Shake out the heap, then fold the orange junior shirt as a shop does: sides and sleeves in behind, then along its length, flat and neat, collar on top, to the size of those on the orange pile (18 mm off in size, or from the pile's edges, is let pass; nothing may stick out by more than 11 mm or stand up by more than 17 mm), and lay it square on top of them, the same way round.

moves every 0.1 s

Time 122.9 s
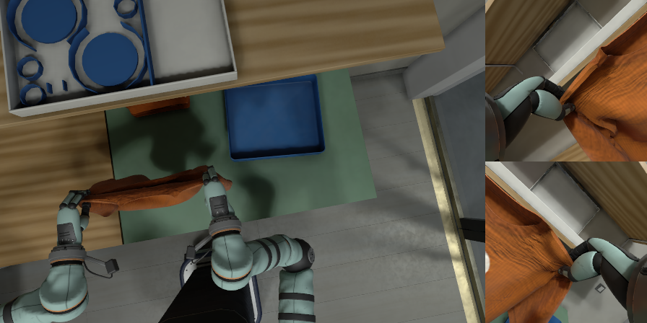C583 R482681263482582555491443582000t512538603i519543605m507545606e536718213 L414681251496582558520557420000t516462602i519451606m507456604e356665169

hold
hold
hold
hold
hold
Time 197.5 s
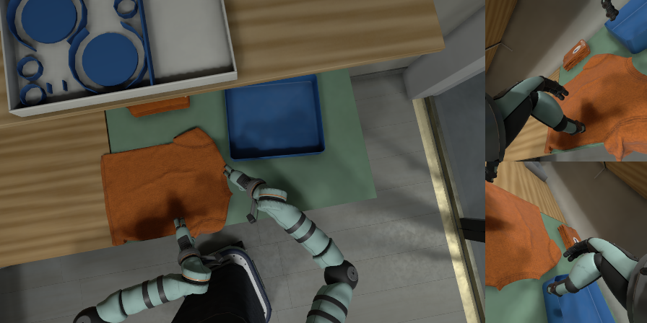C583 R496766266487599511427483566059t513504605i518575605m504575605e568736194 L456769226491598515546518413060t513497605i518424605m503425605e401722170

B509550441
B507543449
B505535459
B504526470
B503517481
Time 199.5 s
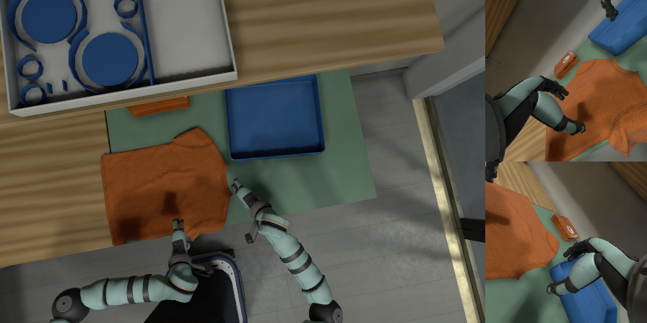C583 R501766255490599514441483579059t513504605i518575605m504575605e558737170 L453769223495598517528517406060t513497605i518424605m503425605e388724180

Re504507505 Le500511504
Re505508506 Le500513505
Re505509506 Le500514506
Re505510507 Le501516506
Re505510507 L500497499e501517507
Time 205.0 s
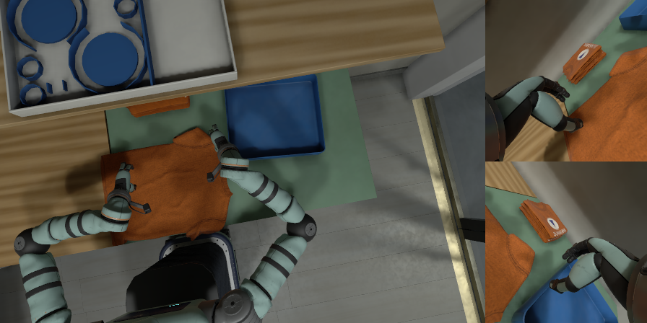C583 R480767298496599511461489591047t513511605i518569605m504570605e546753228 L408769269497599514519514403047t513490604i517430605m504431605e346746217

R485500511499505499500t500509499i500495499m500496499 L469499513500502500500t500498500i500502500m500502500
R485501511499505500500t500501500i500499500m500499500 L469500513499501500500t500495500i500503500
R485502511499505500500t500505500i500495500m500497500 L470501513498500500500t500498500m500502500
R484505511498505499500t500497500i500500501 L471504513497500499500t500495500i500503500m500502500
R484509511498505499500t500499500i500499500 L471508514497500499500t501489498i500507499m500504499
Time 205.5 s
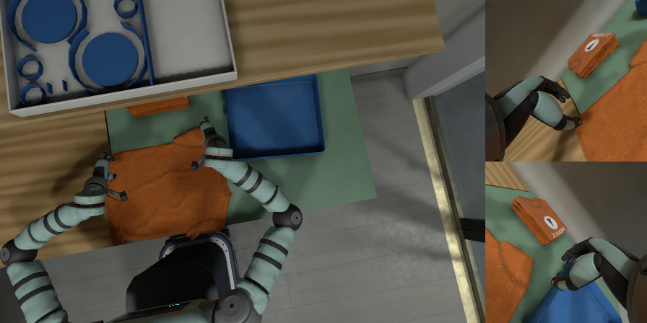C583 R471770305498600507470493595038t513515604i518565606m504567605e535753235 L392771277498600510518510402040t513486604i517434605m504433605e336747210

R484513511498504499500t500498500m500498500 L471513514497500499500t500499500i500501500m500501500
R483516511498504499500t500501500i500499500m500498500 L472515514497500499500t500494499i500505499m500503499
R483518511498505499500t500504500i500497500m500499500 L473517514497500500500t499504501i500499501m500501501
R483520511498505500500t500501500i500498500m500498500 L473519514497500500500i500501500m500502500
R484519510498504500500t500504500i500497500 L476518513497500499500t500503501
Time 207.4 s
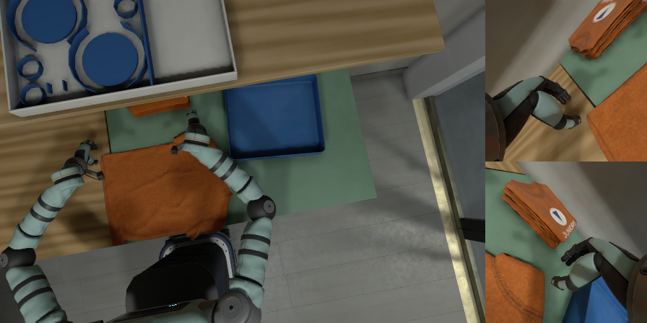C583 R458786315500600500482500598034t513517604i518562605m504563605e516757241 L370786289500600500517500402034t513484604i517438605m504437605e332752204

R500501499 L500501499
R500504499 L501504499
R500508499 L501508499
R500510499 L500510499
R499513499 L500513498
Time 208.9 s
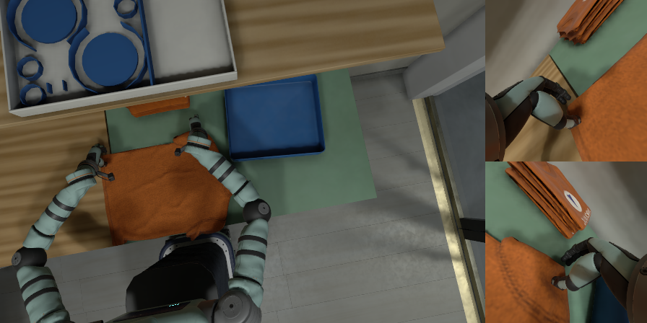C583 R457806316500600500483500599034t513517604i518562605m504563605e512765238 L371806289500600500518500402034t513484604i517438605m504437605e335762202

hold
L500498499
hold
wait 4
R500499499 L500500499
R500500499 L500502499
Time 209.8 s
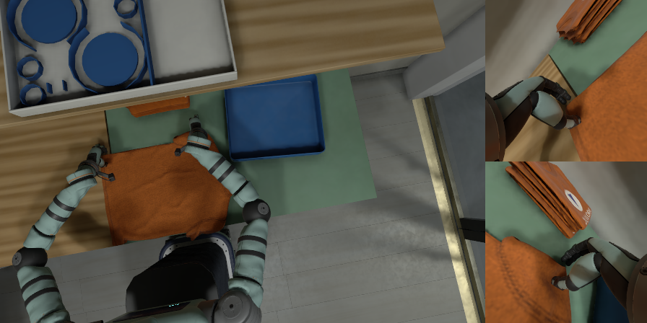C583 R457807317500600500483500599034t513517604i518562605m504563605e512765238 L371807289500600500518500402034t513484604i517438605m504437605e336762202

R500501499 L501502499
R501501499 L501502499
R501501498 L500502499
R500501498 L500501499
R500501499 L500501499
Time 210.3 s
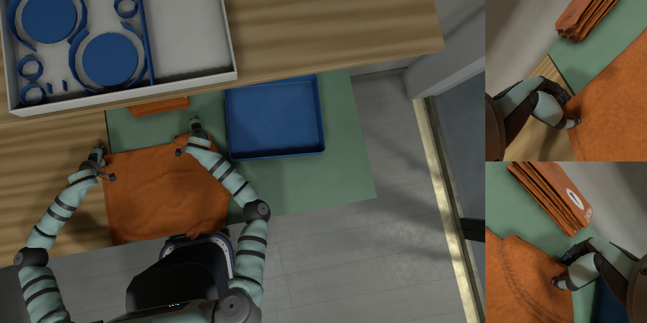C583 R457808316500600500483500599034t513517604i518562605m504563605e512766238 L371809289500600500518500402034t513484604i517438605m504437605e336763202

R500501499 L500502499
R500501499t500499500
L500501499
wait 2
R501501499
Rt500498501 Lt501501501
Rt500501500i500499500m500499500 Lt500499500i500501500
R500501499500500500500t501508499i500494499m500497499 Lt501491498i500506499m500503499
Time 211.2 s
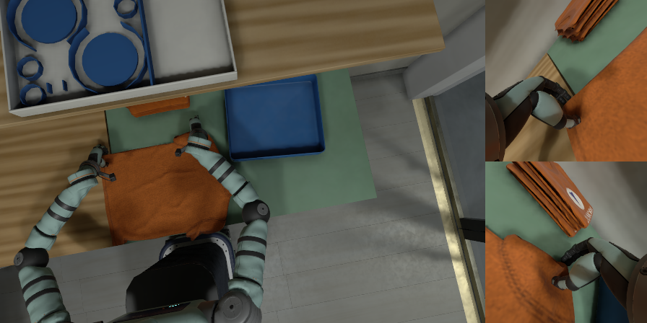C583 R457808316500600500483500599033t513517604i518562605m504563605e512766238 L371809289500600500518500402033t513483604i517438605m504437605e336763202

Rt500502500i500498500m500499500 L500501499t500497500i500502500m500501500
Rt501509498i500495499m500497499 Lt501489498i500506499m500504499
Rt500498500i500501500m500501500 Lt500502501i500498501m500500501
Rt500506499i500496499m500498500 Lt501492499i500505500m500503500
Rt501511498i500492499m500496500 Lt501483495i500511497m500506498
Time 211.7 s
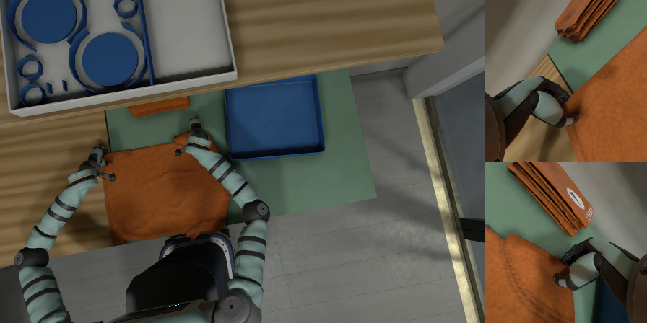C583 R457809316500600500483500599024t513522603i518557604m504560605e512766238 L371809289500600500518500402023t513477603i517443605m504441605e336763202

R501501499t501517496i499489498m500494499 Lt502481494i500513496m500507498
Rt501514497m500495499 Lt501489497i500507498m500505499
Rt500505499i500496499m500496499 L500500499t500501501i500500501m500501501
R501500499t500498501i500500501m500498500 Lt499504502i500498501
R501501499t500496502i500501501m500499501 L500500499t499506502i500498501
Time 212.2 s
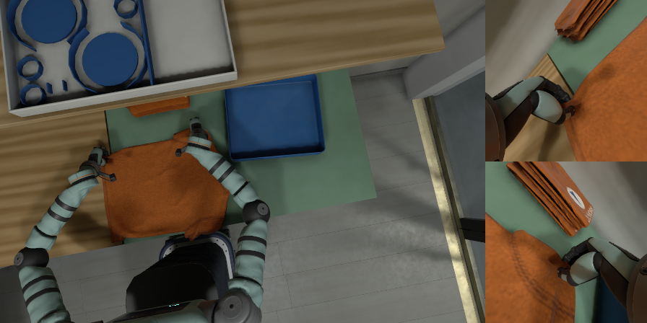C583 R457809316500600500483500599005t513534601i517549604m504554604e512766238 L371809289500600500518500402006t514466601i517450603m504446604e336763202

R500501499t500494502i500501501 Lt499506502i500498501m500500501
L500501499t499506502i500498501
Rt500495502 Lt499506502i500498501m500499501
R500502499t499495502i500502500 Li500498501
Rt499495502i500502501 Lt500506502i500498501
Rt499492502i500504501m500502501 Lt500507502i500496501m500498501
Rt500490502i500506501m500503501 Lt500509502i500494501m500497501
Rt500490502i500507501m500504501 Lt499509502
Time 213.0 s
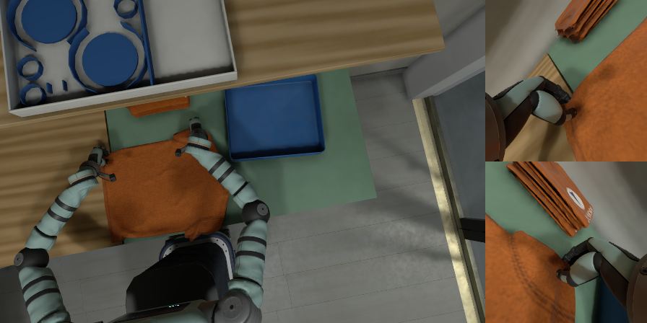C583 R457809316500600500483500599011t513530603i517552605m504554605e511766238 L371809289500600500518500402012t513471603i517447605m504445605e336763202

Rt500490502i501506501 Lt499510502i500494500m500496500
Rt500490502i501505500m499503500 L500501500t499510502i500495500m500497500
Rt500492502i501502500m499501500 Lt499508502i501498500m500499500
R501502499 Lt499504501i500499500
Rt500493502i500499500m500499500 Lt500495499i500504499m500502499
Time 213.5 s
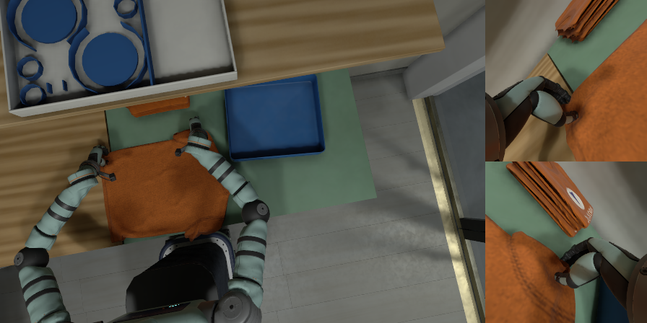C583 R457809317500600500483500599021t513524604i518558605m503557605e511766238 L371809289500600500518500402021t513476604i518442605m504442605e336763202

Rt500493501i499498500 Lt501488497i499509498m500504499
R500502499t500493501m500499500 Lt502482494i500512497m500506498
R500502499t500493501
Rm500499500 Lt501493498i500504499
R501501498 L501500499t500500501i500501501m500501501
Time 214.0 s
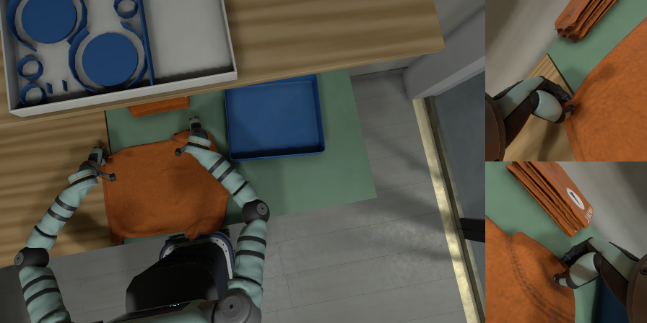C583 R457809317500600500483500599022t512522604i517556605m503556605e511765238 L371809289500600500518500402001t514463600i518451603m504448603e336763202

Rt500495501 L501501499t499502502i500499501m500499501
Rt500496501 L500501499t499504502i500498501
R501502499t500497501 Lt499504502m500500501
Rt500498501 Lt499505502i500498501m500500501
Rt500503500i500499500m500499500 L500502499t499506502i500498501
Rt501512497i500494499m500497499 Lt499508502i500498501m500499501
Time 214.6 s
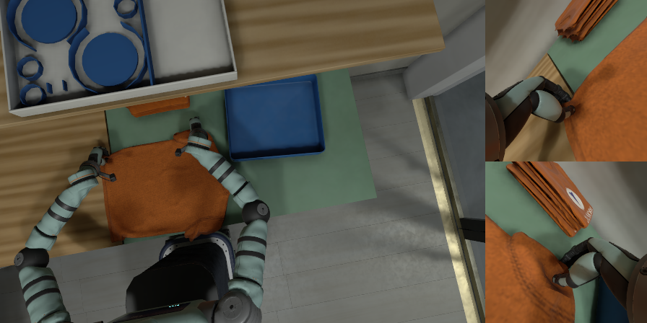C583 R457808316500600500483500599022t513521605i517555605m503555605e512765238 L371809289500600500518500402004t513465602i518449604m504448605e336763202

Rt500506499i500497500m500497500 Lt499508502m500500501
Rt501512497i500495499m500497499 Lt499508502
R500501500t502518494i500491497m501495498 Lt499508503
Rt503523490i500486494m501493497 Lt499509503i500499501
Rt503523489i499485494m501492497 Lt500503501
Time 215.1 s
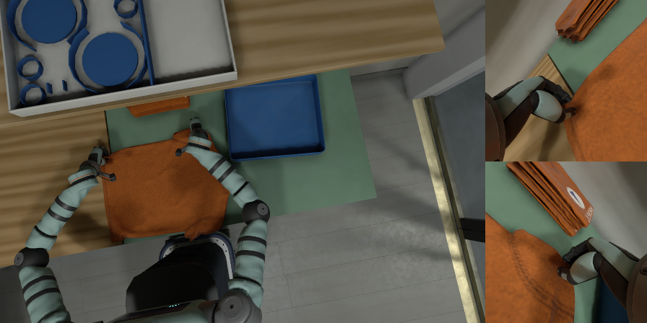C583 R457809316500600500483500599002t514535602i518548604m504550603e512766238 L371809289500600500518500402007t513468603i518448605m504448605e336763202

R500500499t502519491 L500502498t501495499i500506499m500503499
Rt502518491i499487495m500494498 Lt501488496i500510497m500506498
R500501499t502516493i501488496 Lt501490497i500509497m500505498
Rt502512495i501490497m500496499 Lt500495498i500504498m500503499
Rt501508498i501493498m500497500 Lt500498500i499502499m500501500
Rt501510496i500492497m500496499 Lt500496499i499504499m500502500
R500502499t501509497 L500502500t501494498i499506498m500503499
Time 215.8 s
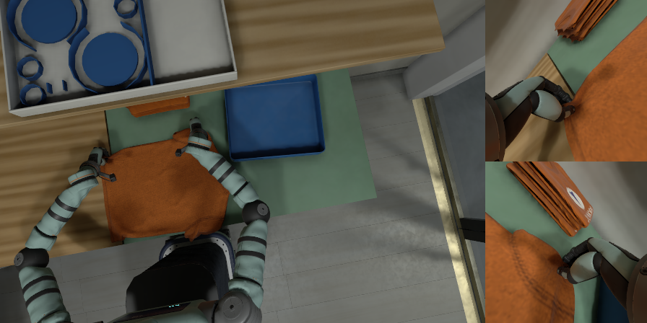C583 R457809316500600500483500599000t514536602i517549604m504549604e512766238 L371809289500600500518500402000t513464603i517452605m504452604e336763202

Rt502516493i500487495m500493498 Lt502486494i499511496m500506498
Rt502519491i499485494m500493497 Lt502482491i499514494m500507497
Rt503526485i499480490m500490495 Lt504474485i499519490m501510495
Rt503527483i498479489m500491495 Lt504473484i500521490m501510495
Rt504528483i500478489 Lt505472483
Rm501492496 Lm500510495
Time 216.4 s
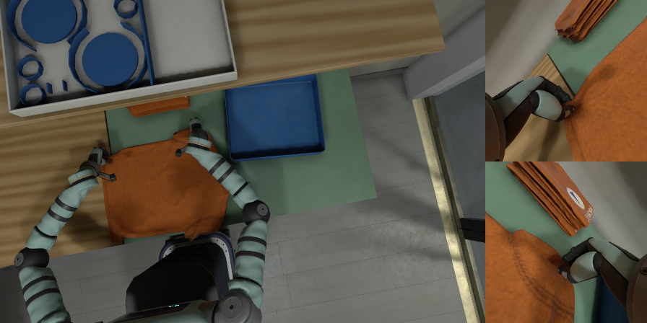C583 R457809316500600500483500599000t514537602i518549605m503544603e512766238 L371809289500600500518500402000t513463602i517452605m504454604e336763202

Li499521489
Li499522489m500510495
Rt504528483i499477489
R501500500 L500501499
R501499500m500493496 L500500499t504471483m499510495
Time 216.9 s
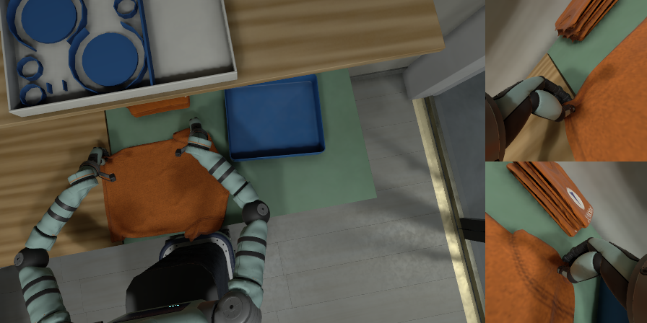C583 R457809316500600500483500598000t514537602i517549605m504544603e512766238 L371809289500600500518500402000t514464602i518453605m505454604e336763202

R501496500501500500500m500492496 L500497500501500500500
R501492500t504529482 L500494500
R501488500502500501500i499476488 L500492500502500501500t504471482i498523488m501510495
R501486501503499501500 L500490501502500501500
R502486502 L500490502502500501500i498523488
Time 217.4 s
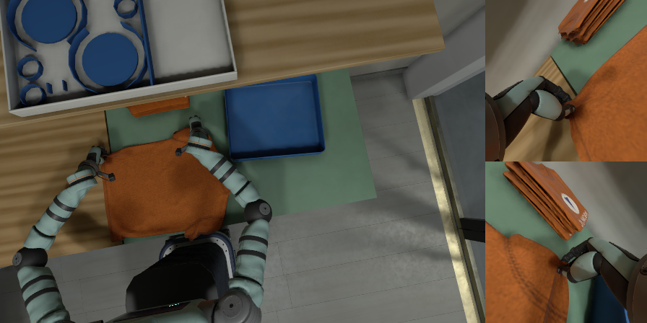C583 R458804318499600503482497598000t514537602i518549605m502542602e513765238 L370806290499600503518503402000t514463603i518452605m505456604e335762202

R501487502502500500500t504529482 L500492503503500501500
R501488503504500501500 L499494504504500500500
R501488504505500501500 L498494505504500501500
R501489504504500501500 L498494507504500501500
R500489505504500501500 L499495508505500501500
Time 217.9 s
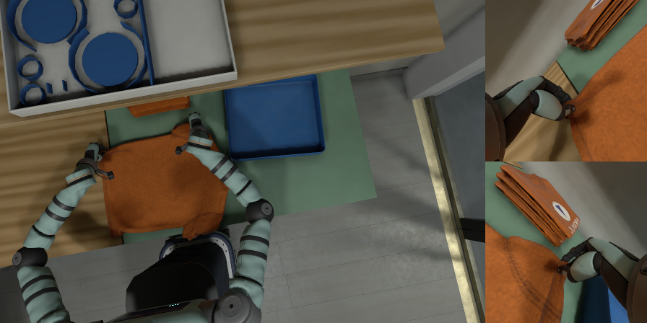C583 R458798320498599510482490598000t514537602i518549605m502541602e515764239 L370803294498599510518510402000t514463603i518452605m505456604e336762202

R500490507505500501500m502494497 L498496509505500501500
R500490507505500501500 L497496511505500501500
R500491507504500501500 L497496512505500501500
R500492507504500501500 L497497511504500501500
R501494506503500500500 L498498509503500500500
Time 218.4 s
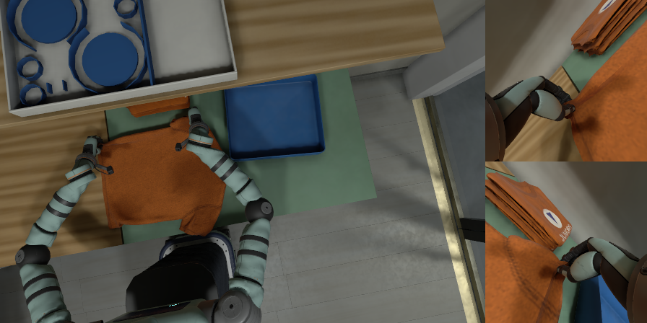C583 R458794325496598518482482597000t515537602i518549605m505542603e514762239 L368802300496598518518518403000t514463603i518452605m505456604e338762204

R501496504502500500500 L499498506503500500500
R500497501502500500500 L499498503
L500498501
R500498499
hold
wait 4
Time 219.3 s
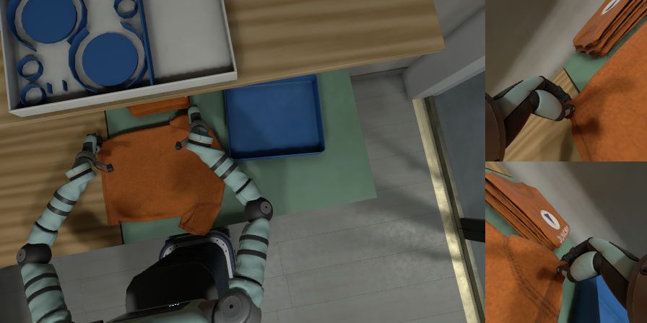C583 R458793326497598520482480596000t515537602i518549605m505542603e514762240 L368802303496598520518520404000t514463603i518452605m505456604e339762205

R501496497 L500497497501500500500
R501493494501500501500 L500495495
R502491491503501501500 L501493494502500501500
R502489489504501501500 L502492492504500501500
R502489487504500501500 L502492491505501501500
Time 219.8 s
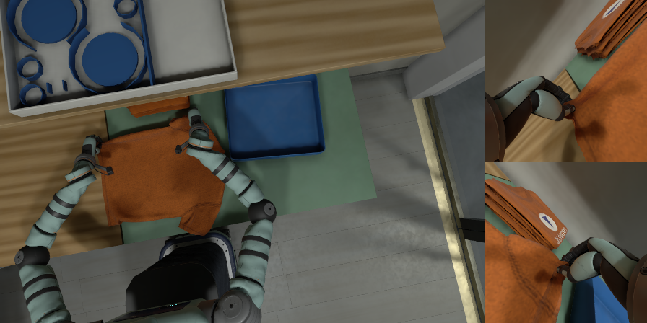C583 R458790323495597524483476596000t515537602i518549605m505542603e517763238 L368800301495597524517524405000t514463603i518452605m505456604e337763203

R503490485504500501500 L501493490504500501500
R502491483504500501500 L501494490504500501500
R502493482504500500500 L502495490504500500500
R502493481504500501500 L502495490504500500500
R502493480504500501500e512504493 L501496490504500501500
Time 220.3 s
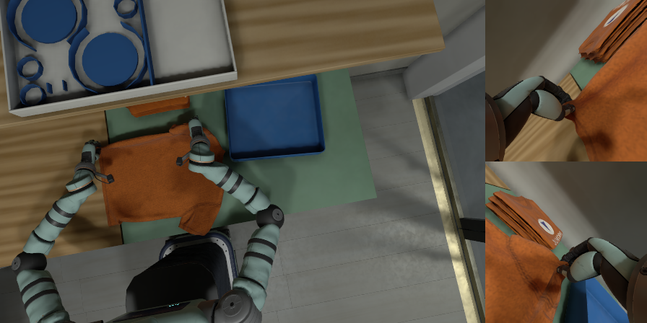C583 R459786316494595531484469594000t515537602i518549605m505542603e524767233 L369797296495595531517531406000t514463603i518452605m505456604e333765198

R502495480504500501500 L501497491505500501500
R503496481504500501500 L501497491504500501500
R502497481504500501500 L502497491504500501500e496501494
R502499481504500500500t503529482 L501499491504500501500
R503501481503500500500 L501500491504500501500
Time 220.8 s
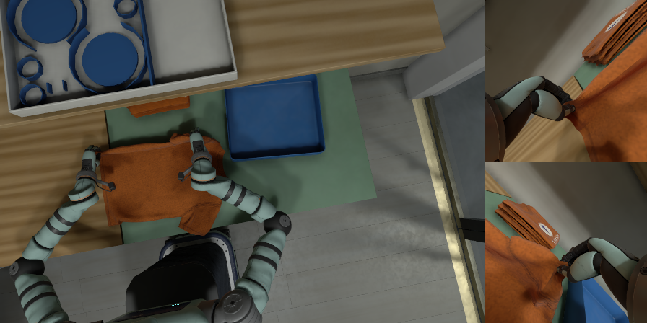C583 R460785304493592539484460590000t515537602i518549605m505542603e530771228 L369796291493592539516540410000t514463603i518452605m505456604e331767193

R502503482503500501500 L502500491504500500500
R502506482504500501500i498475487 L501501492504500500500
R502507482504500501500 L501501492504500501500
R502508482504500500500 L502502491504500501500
R502509483504500500500 L502502492504500501500
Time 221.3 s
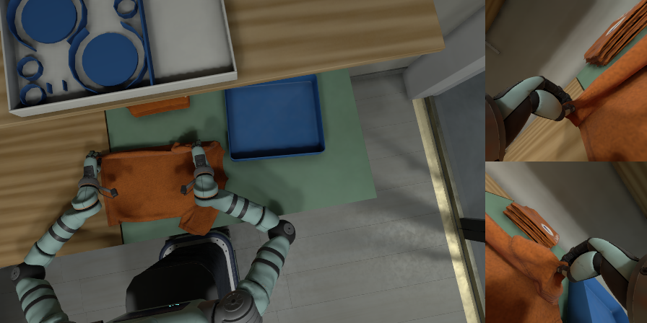C583 R461789295492589546485453587000t515537603i518549605m505542603e534777220 L370797287492588546516547413000t514463603i518452605m505456604e330771188

R502509483503500501500 L501502492504500501500
R502509483503500501500e506507488 L501502492504500501500
R502509484504500501500e506506489 L501503492503500501500
R502509485503500501500e505507488 L501503493503500500500
R502510485503500500500e504507487 L501503493503500500500
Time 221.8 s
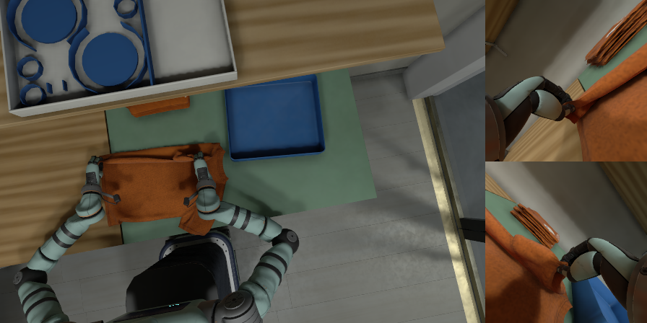C583 R462794286490585551486448584000t515537603i518549605m505542603e537781213 L370800284490585552515553416000t514463603i518452605m505456604e330774184

R502511485503500500500 L501503493503500501500
R502510486503500501500 L501503493503500501500
R501508489503500501500 L501503494503500500500
R501506492502500500500 L501503495502500500500
R501504494 L500501497
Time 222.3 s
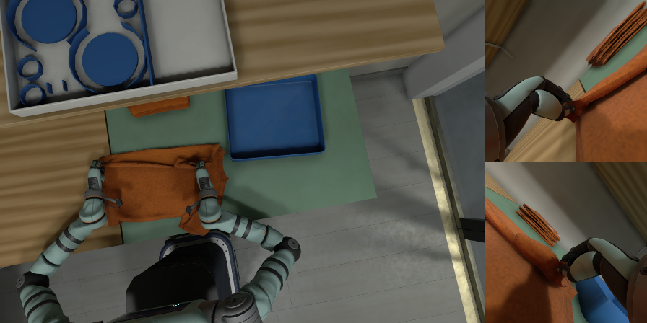C583 R463800280490582556486443581000t515537603i518549605m505542603e539785206 L371802281490582556515557419000t514463603i518452605m505456604e330777180

R500501496 L500499498501500500500
hold
hold
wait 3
R501499499501500500500 L500499499
R501500500 L500500498
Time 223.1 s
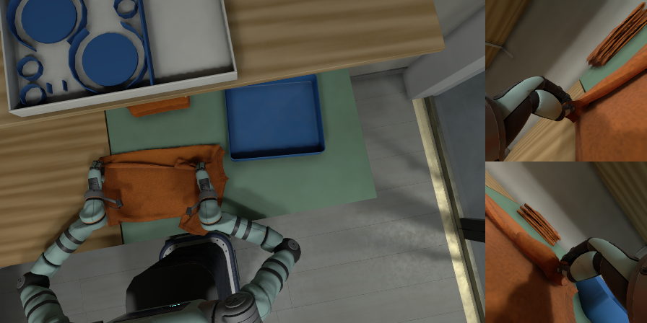C583 R463800279490582556486443581000t515537603i518549605m505542603e539785205 L370802281490582557515557419000t514463603i518452605m505456604e330777179

R500501500 L501500497
R500502500 L501500496
R500503500 L500501495
R500503500 L500502495500500501500
R500503500 L501502495
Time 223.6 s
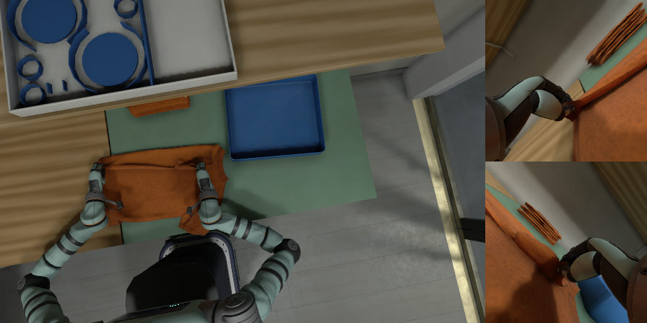C583 R463802280490582556486443581000t515537603i518549605m505542603e539786205 L371803279489582556514557419000t514463603i518452605m505456604e330778178

R500503500 L501502495
R500502500 L501501496
R500501500501500500500 L501500497
L500500498
R500499499 L500499498
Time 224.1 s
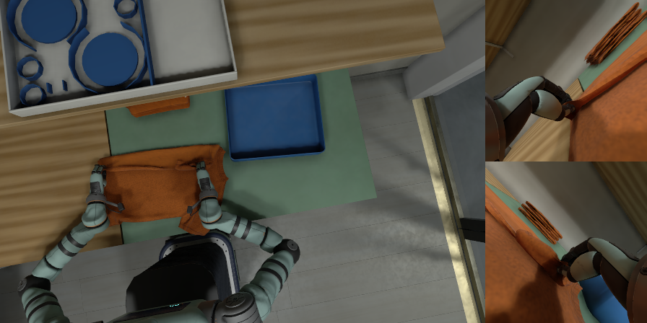C583 R463804280490582557486442580000t515537603i518549605m505542603e539786204 L371805277489582556514557419000t514463603i518452605m505456604e330779177

hold
hold
R500498499499500500500 L500498500499500500500
R500497499498500500500t502524487i498479490m499495497 L500497500498500499500t502476487i499519491m499507496
R500497499498500500500t499508496i499490496m499502500 L500497499498500499500t500492496i499508496m499500499
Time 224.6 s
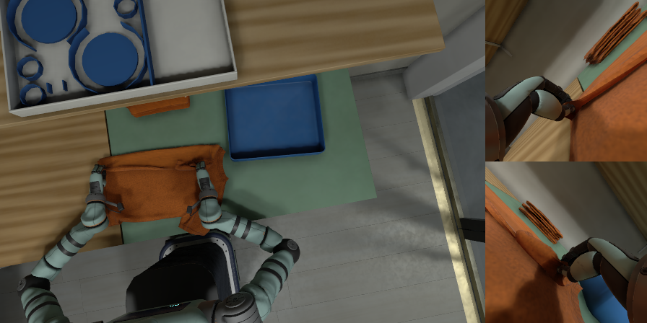C583 R463804280490583555486444581000t515537603i519549605m504542603e539786205 L371804277490583555515556418000t514463603i517452605m505456604e330778177

R500497499498500499500t498495501i499498499m499506502 L500497499498500500500t499505501i500500499m499495501
R500497500497500499500t498486502i499506500m500513503 L500497499498500500500t499513502i501493501m499489502
R500497500t498490502i500502500m500508502 L500497499498500499500t499510502i501497501m499493501
R500497499498500500500t498487501i500508500m500510501e501496506 L500497500498500499500t499513501i501492501m499491500
R500496499497500500500t499496500i500502500m500502500e501495506 L501497500498500499500t500503500i500498500m500499500
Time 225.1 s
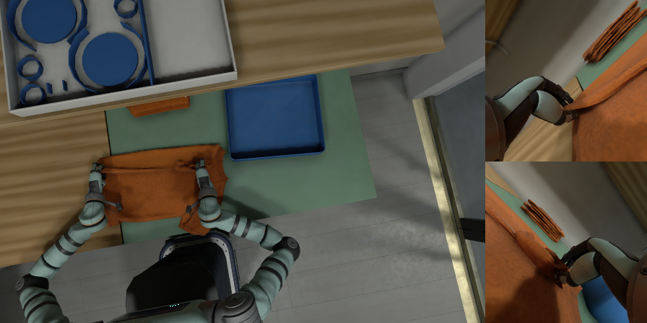C583 R463803280491585551485448584018t512524605i518554605m503555605e539785207 L371804277491585551515552416018t513476605i518446606m503445605e329777178

R500497499497499499500t500494500i500506500m500506500 L501497499498500499500t500506500i500494500m500494500
R500497499t500495500i500506500m500505500 L500497499498500500500t500505500i500494500m500495500
R500497499499500500500m500505500 L500497499
Rt500497500
hold
hold
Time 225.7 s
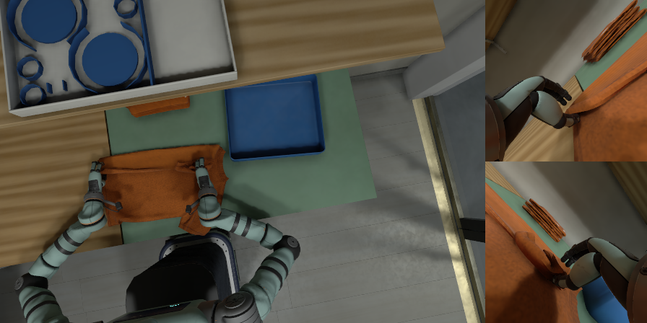C583 R463803280491587549484450585029t512519604i518560605m503560606e539784208 L371803277491587549515550415029t512482604i518440606m503440605e329776179

R501498497499500500500 L501498497499500499500
R501498494498500500500 L501497494498500499500e497496502
R502497491497500499500 L501496491496500500500
R502495489496500499500 L502496489495500500500
R502493488495500499500 L503494488495500499500
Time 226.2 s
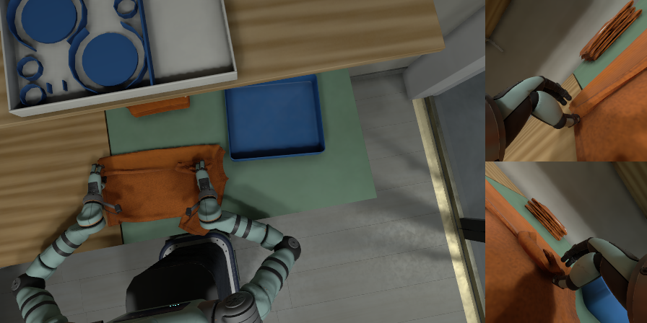C583 R463802277492589545484454588030t512518604i518561605m503560606e539784207 L372803274492589545516545412030t512482604i518439606m503440605e327775179

R502493488495500499500 L502493488495500498500
R502492488496500499500 L502492488495500499500
R502490489496500499500 L502491488496500500500
R502488490496500499500 L502489489496500499500
R501488490496500499500 L502488490496500499500
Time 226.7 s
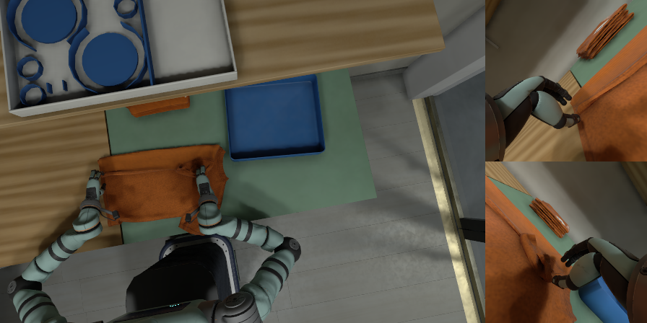C583 R465798271493592538483462591030t512518604i518561605m503560606e539785206 L373799268493592537516538409030t512482604i518439606m503440605e326773177

R501487490496500499500 L502487490496500499500
R501485491496500499500e496499506 L502485490496500499500
R501484492496500499500e495498507 L502484491496500500500
R501484493496500499500e493500507 L502484493496500500500
R500484494496501499500e491501507 L502484494496500499500
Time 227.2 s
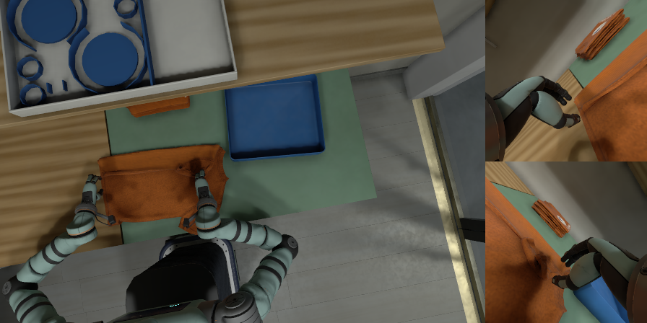C583 R465790266495595530482470594030t512518604i518561605m503560606e537785209 L374791262495595529517530406030t512482604i518439606m503440605e324770179

R500486495497501500500e491501507 L501485495497500499500
R500488496498500500500 L500488496498500500500
R500491497 L501491497498500500500
R500494499499500499500
hold
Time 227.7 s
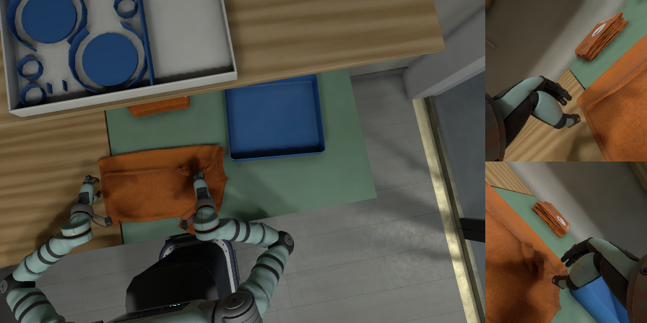C583 R465785264496597526483474595030t512518604i518561605m503560606e533785211 L374786261496597525517526405030t512482604i518439606m503440605e323768181

R501499499500500500500
hold
hold
R498499503499500500500
R496499507t500501500i500499500m500499500
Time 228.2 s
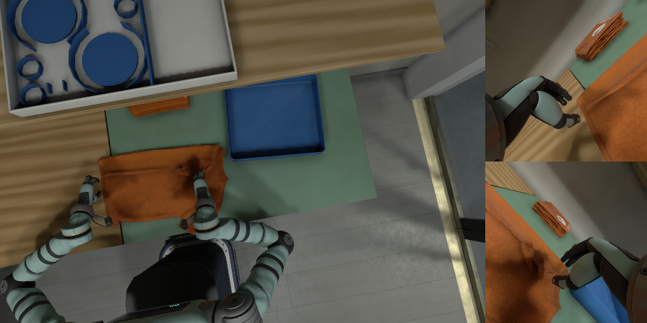C583 R465785265496597525483475595030t512518604i518561605m503560606e533785212 L374786261496597525517526405030t512482604i518439606m503440605e323768181

R495500511498500500500
R493501515496500500500i500498500m500498500 L500498499
R492502517495500499500t501504500
R492504518495500499500t500502500m500498500
R492506517496500499500t501504499i500498499m500498499
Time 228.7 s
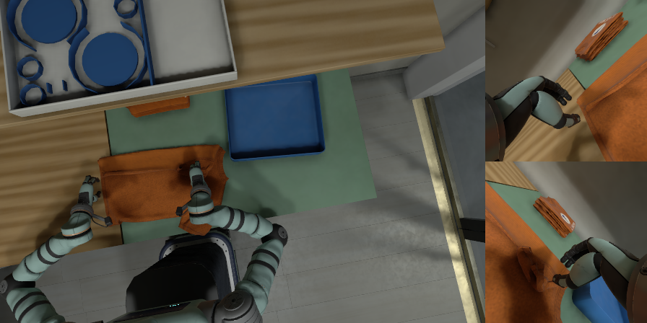C583 R461787274497598517483482597025t513521604i518559605m503558606e527783218 L374786261496597525517526405030t512482604i518439606m503440605e323768181

R492508516496500499500t501508498i500494499m500496499
R494509514495500499500t500501500i500500501m500499500
R495509512495500500500t500504499i500498500m500498500
R495512510495500500500t499496501i500501500m500501500
R495514509495500499500m500501500
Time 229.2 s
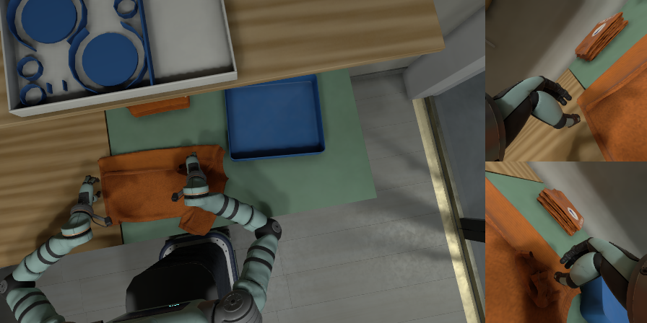C583 R457794281498600507482492598018t513526603i518556605m503556605e522782223 L374786261496597525517526405030t512482604i518439606m503440605e323768181

R496516507495500499500
R498517504495500499500i500501501
R499516501
R500514500499500500500
R501510499
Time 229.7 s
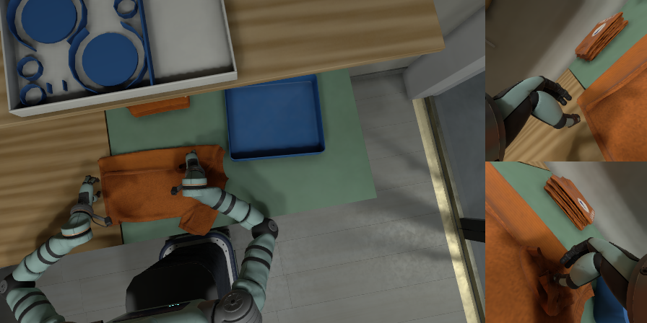C583 R456803284500600500482500598023t513522604i518557606m503557605e520783223 L374786261496597525517526405030t512482604i518439606m503440605e323768181

R501507499
hold
R500500499
hold
hold
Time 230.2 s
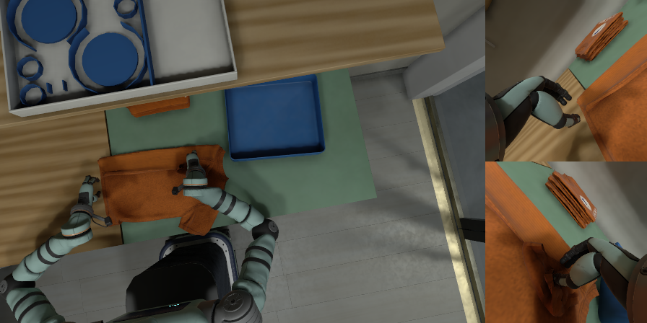C583 R456806284500600500482500598023t512522604i518557606m503557605e520783222 L374786261496597525517526405030t512482604i518439606m503440605e323768181

Rt500502500i500498499m500498500
Rt501504499i500495499m500499500
Rt500502500i500497500m500498500
Rt500504500i500498500
Rt501515495i499491497m500495498
Rt500499500i500499500m501500500
